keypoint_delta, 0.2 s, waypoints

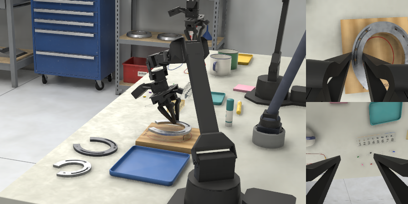R 181 431 2083, 1 100 4, -37 4 -93, 66. L 82 581 1556, 33 93 -17, -41 -2 -91, 21. Camera 631, 1 32 95, 100 -2 0

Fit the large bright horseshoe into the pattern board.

R500500500500499500500499500 L500502501502501505497500497
